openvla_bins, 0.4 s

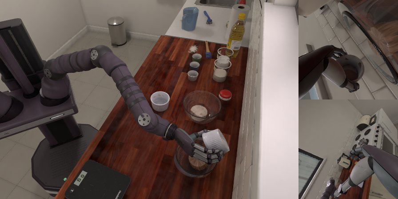R -555 10 641, 100 0 1, 1 84 -54, 114, tips 15 -24 137, 21 109 141, 4 109 141, -13 110 136, -28 111 118. L 244 162 771, 99 -9 7, -11 -73 67, 86, tips 15 5 140, 21 -96 141, 4 -97 141, -12 -94 136, -28 -95 120. Camera 837, -5 -68 -73

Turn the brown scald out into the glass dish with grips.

128 128 128 128 128 128 255 128 128 128 128 128 128 128 128 128 128 128 128 128 128 128 130 119 136 83 102 151 159 128 128 128 128 128 128 128 128 128 128 128 128 128 128 128
